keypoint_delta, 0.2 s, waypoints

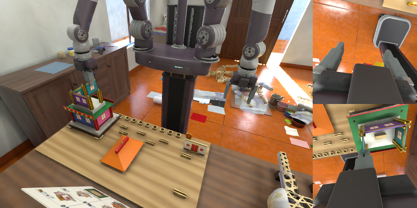R -317 357 680, 0 100 0, -91 0 42, 2. L 388 401 623, 0 100 -1, -91 1 41, 94. Base. Camera 1384, 1 58 82, 100 -1 0

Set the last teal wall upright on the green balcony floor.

R501554500496499501504499497 L500500499500499502500501502 B500500500
